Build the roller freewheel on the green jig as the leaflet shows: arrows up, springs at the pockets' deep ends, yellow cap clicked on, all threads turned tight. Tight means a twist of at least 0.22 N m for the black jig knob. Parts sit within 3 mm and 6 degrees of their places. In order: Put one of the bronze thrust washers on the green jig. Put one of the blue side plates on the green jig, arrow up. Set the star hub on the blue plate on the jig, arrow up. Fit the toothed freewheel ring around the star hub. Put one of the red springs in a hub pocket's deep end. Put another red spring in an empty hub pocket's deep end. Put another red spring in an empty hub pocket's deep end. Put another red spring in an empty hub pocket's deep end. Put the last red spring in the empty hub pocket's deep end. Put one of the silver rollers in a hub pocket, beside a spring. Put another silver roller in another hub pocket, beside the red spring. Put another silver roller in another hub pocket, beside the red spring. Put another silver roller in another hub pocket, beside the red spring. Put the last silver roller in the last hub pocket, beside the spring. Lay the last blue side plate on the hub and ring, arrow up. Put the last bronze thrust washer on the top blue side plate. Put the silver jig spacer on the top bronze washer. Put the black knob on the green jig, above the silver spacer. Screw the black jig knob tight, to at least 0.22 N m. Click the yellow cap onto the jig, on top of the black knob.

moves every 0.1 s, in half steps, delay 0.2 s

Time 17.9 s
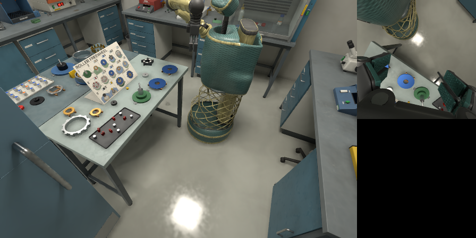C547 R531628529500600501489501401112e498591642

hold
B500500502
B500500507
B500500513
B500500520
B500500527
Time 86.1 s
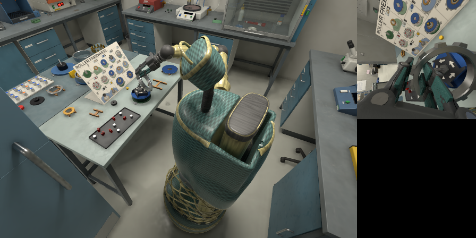C547 R442660502419557487556582508025e589656568

R501492497
R501492497
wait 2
R499510496502502495500
R495526493503504490500e479504506
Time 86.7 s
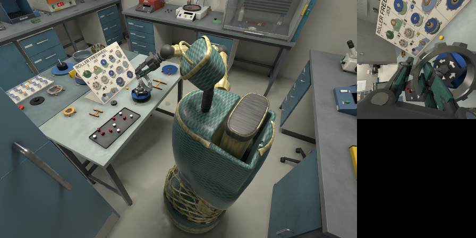C547 R442660502419557487556582508025e589656569

R489534489501504487500
R486536490502504482500
R478530491503504473500
R469522492504502466500
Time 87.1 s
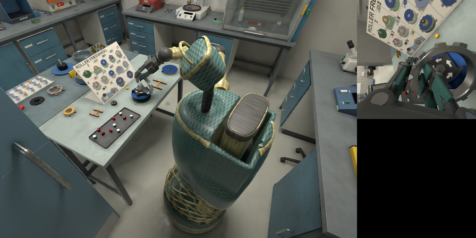C547 R440667501423563490562578508025e585657569

R465520492505500462500
R466522494503500463500e406476499
R468524495504500464500e408476494
R470524494506500464500e412476493
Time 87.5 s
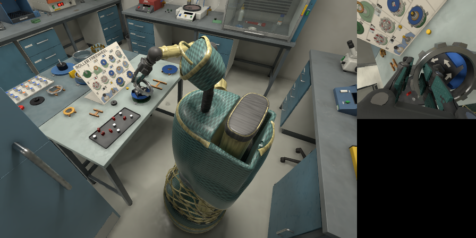C547 R432675499443582493582557510025e563650570

R472526494506500464500e412476488
R474530493506500464500
R476528494504500466500
R481526494503500469500
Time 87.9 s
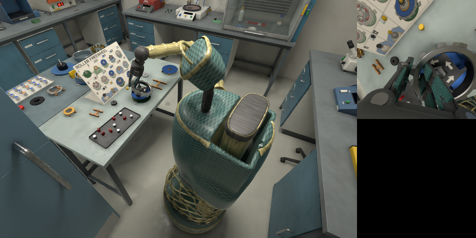C547 R427681499465593496593536511025e549647568

R486522497503502475500
R490518497503500480500
R494512496500500483500
R497508497501500487500
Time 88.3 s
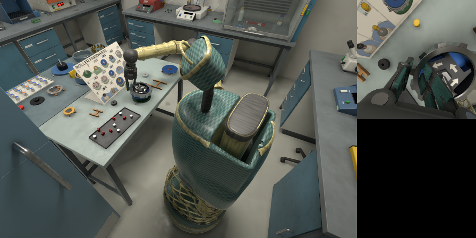C547 R423688498485599499598515512025e534643565

hold
Re496508501
R502496499499502498500
hold
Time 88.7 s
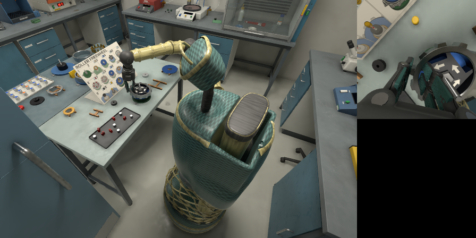C547 R422690498492600499599508512025e529643563

hold
R501504497500500500510
R501504497500500500508
hold
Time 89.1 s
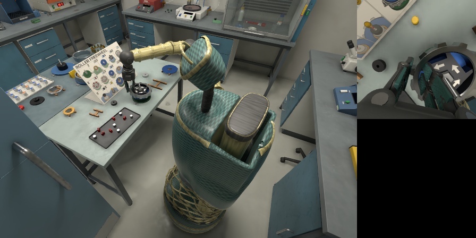C547 R422690498492600499599508512026e528644563

hold
hold
hold
R502490499
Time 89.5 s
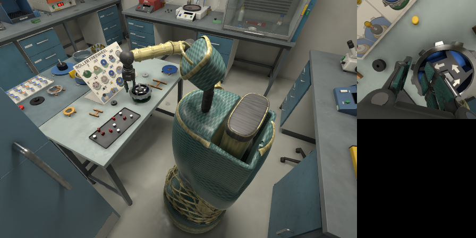C547 R422690498492600499599508512033e528644563

R500476496499504498500
R494474483499508498500
R485480465500514500495
R475488439499522498500e446480476
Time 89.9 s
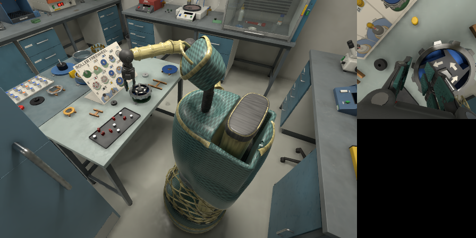C547 R422687497492600499599508510034e528642563

R466492417499528496500e425478464
R459498404500532496500e415474457
R457500399501534497500e411472450
R459502398499534498500e414474447
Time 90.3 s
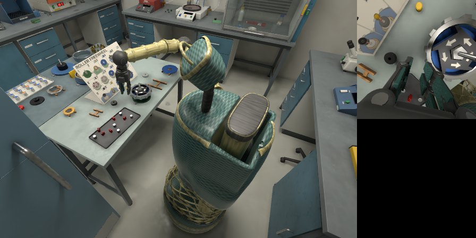C547 R416684483494600500600506493029e517638558

R459504398497532497500e416476442
R457508399497532497500e417482439
R458510400499534498500e421486438
R462516405499534498500e425492438
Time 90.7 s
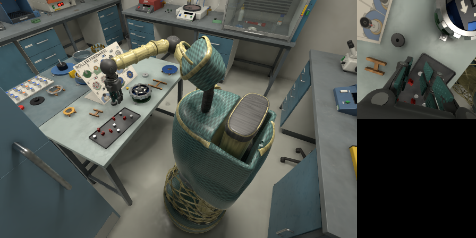C547 R407685461497600501595503468029e498631546

R465522413497532499500e436494443
R472528431497526499500e451500454
R480532452497522499500e465506468
R490530474497514499500e479512484
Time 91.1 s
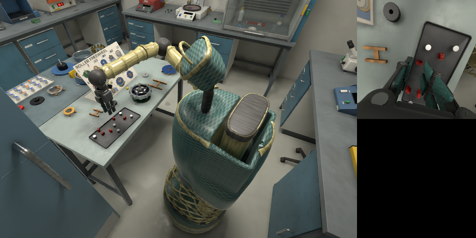C547 R399690440500600501583501444029e479629530

R496524489498508501500e490510495
R499514496
hold
hold
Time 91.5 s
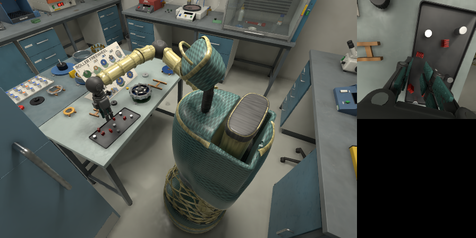C547 R397695436500600500578500438029e476631527

hold
hold
R505514507500504500500
R511528513500506500500
R511532511500506500500
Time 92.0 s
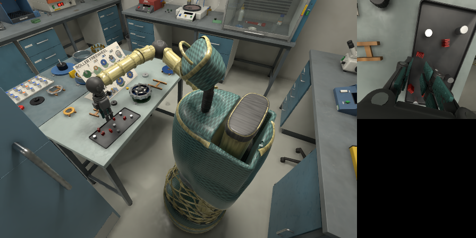C547 R397696436500600500577500437029e476631528

R504526505e501518508
R500514500
hold
hold
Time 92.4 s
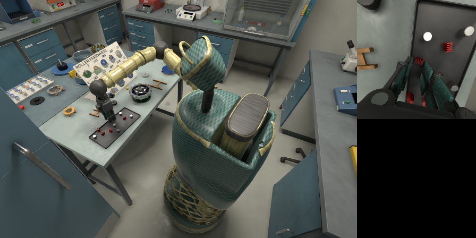C547 R399702438500600500576500435028e477633530

R502500499500500500485
hold
hold
hold
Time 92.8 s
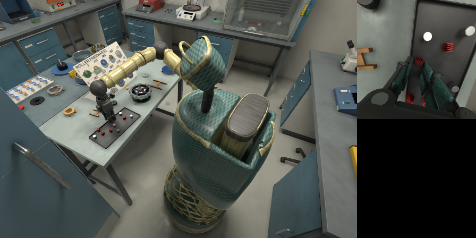C547 R399702438500600500576500435022e477634530

hold
R500500500500500500494
hold
hold
R500480500
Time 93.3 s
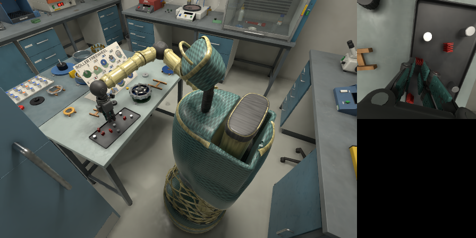C547 R399702438500600500576500435017e477634530

R501460502500502500500
R506436511500506500500e516470503
R511424524500510500500e528468511
R522432552500514500500e547470529
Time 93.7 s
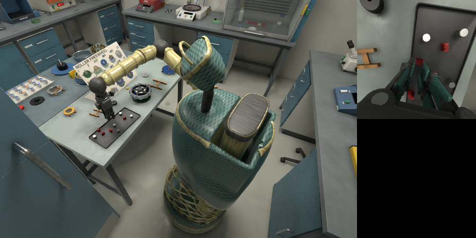C547 R399696439500600500575500434017e478631530

R533446571499516498500e561476541
R539464586499516498500e571488552
R541480591500516500500e574496553
R542494593502516499500e576504555
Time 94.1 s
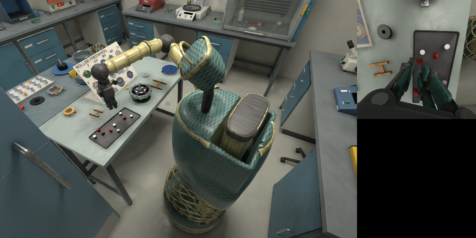C547 R404683451500600500567500426017e488625536

R542500593502516499500e574508549
R542502593499514498500e578512548
R541502591499514498500e576512544
R537502582502514499500e569508536
